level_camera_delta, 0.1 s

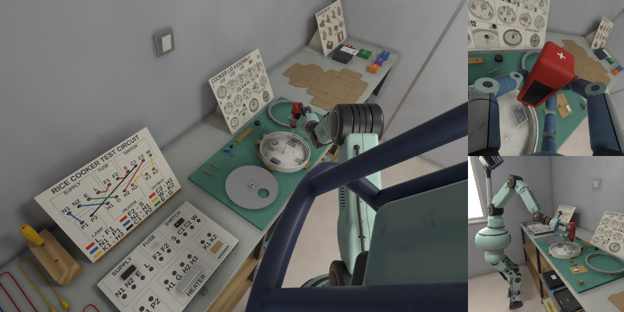R 323 768 952, -11 36 93, 99 1 12, 36, tips 0 -36 147, 16 16 143, -11 16 141. Base. Camera 967, 3 74 67, 100 -4 0

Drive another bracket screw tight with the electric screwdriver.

R501507500499500499485t500517495i497492498m497492500 B500500500
